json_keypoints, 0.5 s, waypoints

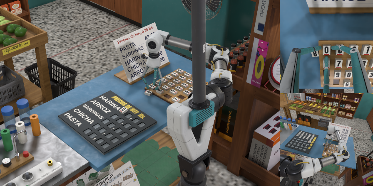R 604 -315 29, 0 0 -100, -46 -89 0, 42, tips 0 -27 199, 24 14 199, -24 14 200. Base. Camera -830 1106 1383, 60 -56 -57, -67 -74 1
{"arm": {"points": [604.0, -315.7, 149.1, 618.3, -287.7, 29.2, 590.0, -342.8, 29.0], "thumb": [0.0, -27.1, 199.4], "index": [23.7, 13.5, 199.4], "middle": [-23.8, 14.1, 199.9]}, "base": [0.0, 0.0, 0.000]}

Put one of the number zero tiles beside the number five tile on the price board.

{"arm": {"points": [604.3, -316.2, 148.0, 612.7, -299.6, 28.1, 596.2, -331.8, 27.9], "thumb": [0.0, -20.1, 199.4], "index": [17.7, 9.5, 199.4], "middle": [-16.9, 9.3, 199.9]}, "base": [0.0, 0.6, 0.000]}
